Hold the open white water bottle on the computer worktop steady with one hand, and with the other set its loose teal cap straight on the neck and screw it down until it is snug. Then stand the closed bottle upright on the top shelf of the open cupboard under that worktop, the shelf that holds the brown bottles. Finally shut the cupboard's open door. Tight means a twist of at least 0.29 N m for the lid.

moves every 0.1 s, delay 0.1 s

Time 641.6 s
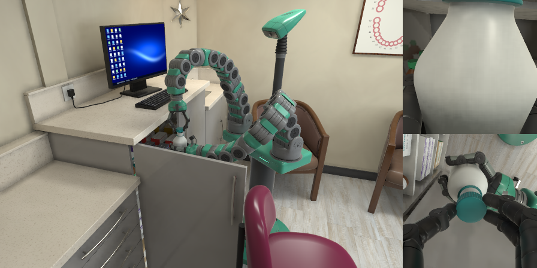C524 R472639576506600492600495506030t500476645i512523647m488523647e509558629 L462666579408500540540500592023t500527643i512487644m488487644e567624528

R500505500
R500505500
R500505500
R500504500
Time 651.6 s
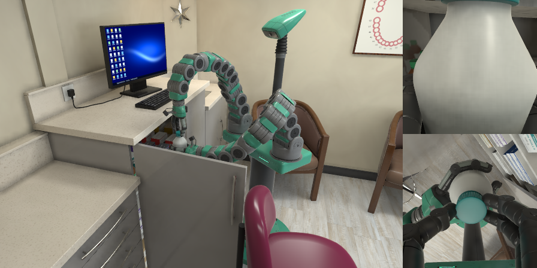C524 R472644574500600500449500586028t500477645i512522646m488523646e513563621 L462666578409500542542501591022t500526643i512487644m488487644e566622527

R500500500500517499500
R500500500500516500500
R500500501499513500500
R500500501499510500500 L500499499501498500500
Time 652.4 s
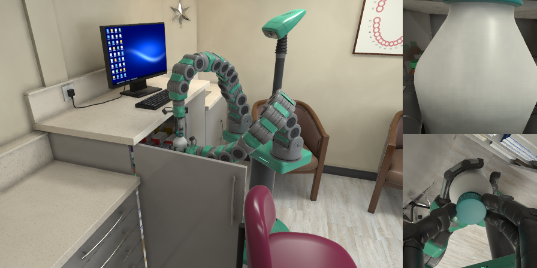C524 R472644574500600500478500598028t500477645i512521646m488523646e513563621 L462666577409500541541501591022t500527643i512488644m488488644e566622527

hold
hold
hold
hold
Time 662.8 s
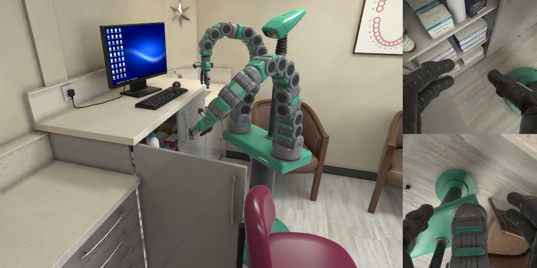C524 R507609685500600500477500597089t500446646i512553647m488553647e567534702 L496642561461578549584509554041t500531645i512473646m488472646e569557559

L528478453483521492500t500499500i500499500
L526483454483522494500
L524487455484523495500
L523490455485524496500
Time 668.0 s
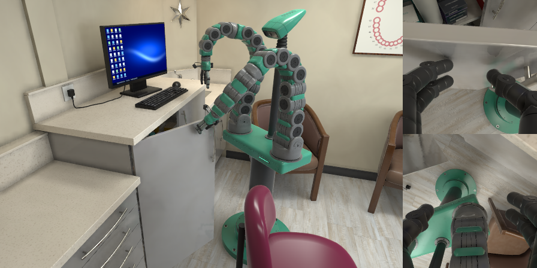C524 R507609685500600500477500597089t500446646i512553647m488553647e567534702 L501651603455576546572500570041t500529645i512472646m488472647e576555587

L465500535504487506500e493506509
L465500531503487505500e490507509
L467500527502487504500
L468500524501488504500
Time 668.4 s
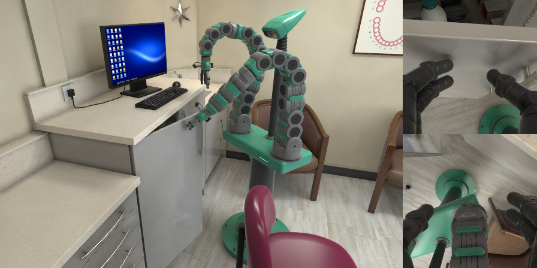C524 R507609685500600500477500597089t500446646i512553647m488553647e567534702 L486652618442570541557499582040t500529645i512472646m488472647e572558591

L470500520500490504500
L472499518501491504500
L474498516501491504500
L476498513500492503500
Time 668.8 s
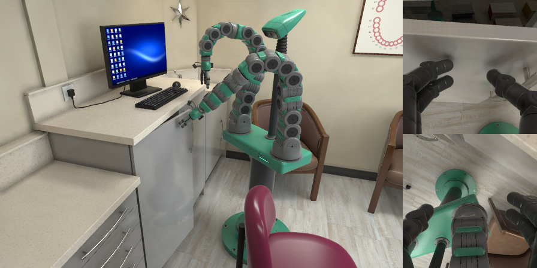C524 R507609685500600500477500597089t500446646i512553647m488553647e567534702 L474652627434567534545499589040t500529645i512472646m488472647e566561593

L479499511500493502500
L481500509500494502500
L485500508500495502500
L488499506499496502500
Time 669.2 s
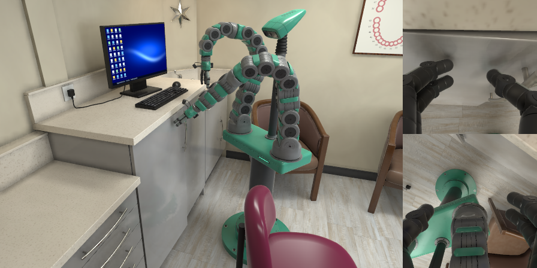C524 R507609685500600500477500597089t500446646i512553647m488553647e567534702 L466652631430565528537499593040t500529645i512472646m488472647e559565593

L492498503
L497498501500499501500
hold
hold
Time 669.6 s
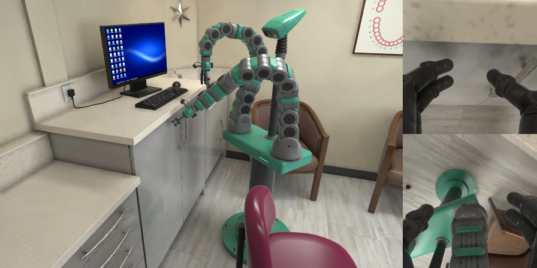C524 R507609685500600500477500597089t500446646i512553647m488553647e567534702 L463652632428564526534500594040t500529645i512472646m488472647e557568591

hold
hold
L508492497t500506500i500494500m500494500
L517483493t500511500i500488500m500489500
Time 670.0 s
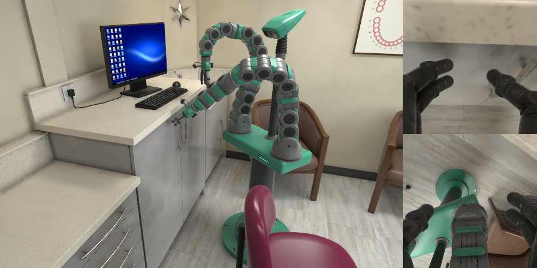C524 R507609685500600500477500597089t500446646i512553647m488553647e567534702 L464651632428564526534500594041t500530645i512472646m488472647e557568590

L523478491t500512500i500488500m500488500
L526479491i500491500e536473539
L526481491e534480533
L523483492e530486529
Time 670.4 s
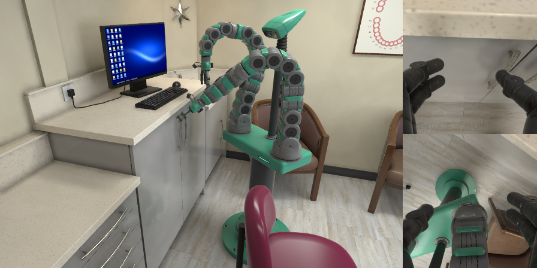C524 R507609685500600500477500597089t500446646i512553647m488553647e567534702 L474641629427564526534501594064t500541645i512460646m488460647e570557600

L518486493e524490523
L514488494e518493517
L508494497e509497510
L502499498e502499504
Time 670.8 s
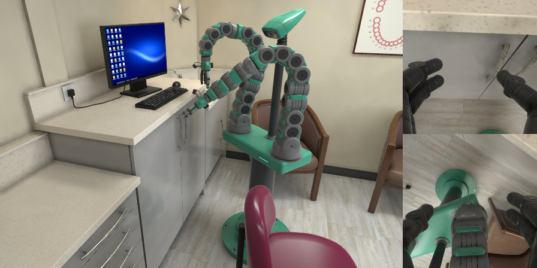C524 R507609685500600500477500597089t500446646i512553647m488553647e567534702 L481635626427564526534500594066t500542645i512459646m488459647e581553609

Le499500501
hold
hold
hold
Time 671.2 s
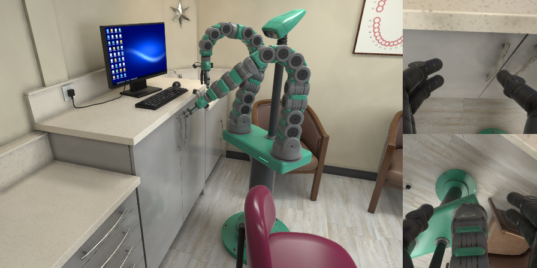C524 R507609685500600500477500597089t500446646i512553647m488553647e567534702 L481635626428564526534500594066t500542645i512459646m488459647e582553610

hold
hold
hold
hold
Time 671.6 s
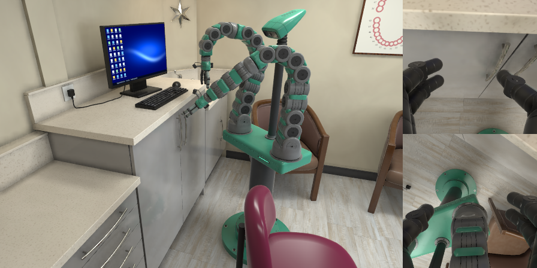C524 R507609685500600500477500597089t500446646i512553647m488553647e567534702 L481635626428564526534500594066t500542645i512459646m488459647e582553610

hold
hold
hold
hold
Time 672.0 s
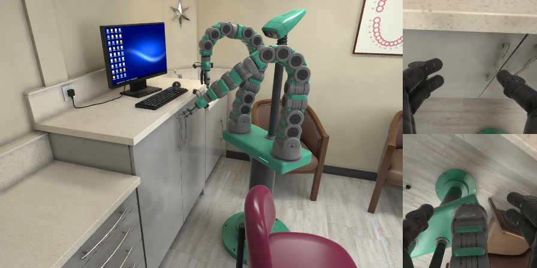C524 R507609685500600500477500597089t500446646i512553647m488553647e567534702 L481635626428564526534500594066t500542645i512459646m488459647e582553610

done
